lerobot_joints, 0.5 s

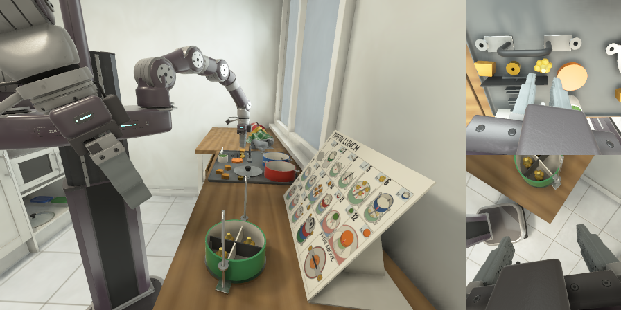R joints -13 32 18 87 31 43 -102, 484 -6 1120, -2 36 -93, 100 4 0, 94. L joints 106 68 18 47 0 47 -69, -82 701 948, 0 0 -100, 60 -80 0, 24. Torso joints 871. Base. Camera 797 -52 1250, -75 58 -30, 61 79 1
{"right_j1.pos": -13.2, "right_j2.pos": 32.2, "right_j3.pos": 18.1, "right_j4.pos": 86.8, "right_j5.pos": 31.4, "right_j6.pos": 43.1, "right_j7.pos": -102.4, "right_grip.pos": 100, "left_j1.pos": 105.6, "left_j2.pos": 67.8, "left_j3.pos": 18.0, "left_j4.pos": 47.0, "left_j5.pos": 0.2, "left_j6.pos": 47.1, "left_j7.pos": -68.5, "left_grip.pos": 26, "t1.pos": 871.1, "forward.pos": 0.0, "left.pos": 0.0, "turn_left.pos": 0.0}

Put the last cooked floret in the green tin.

{"right_j1.pos": -13.3, "right_j2.pos": 32.2, "right_j3.pos": 18.1, "right_j4.pos": 86.8, "right_j5.pos": 31.4, "right_j6.pos": 43.1, "right_j7.pos": -102.3, "right_grip.pos": 100, "left_j1.pos": 105.4, "left_j2.pos": 71.6, "left_j3.pos": 17.3, "left_j4.pos": 44.6, "left_j5.pos": 0.1, "left_j6.pos": 46.4, "left_j7.pos": -68.3, "left_grip.pos": 26, "t1.pos": 871.1, "forward.pos": 0.1, "left.pos": -0.1, "turn_left.pos": 0.0}
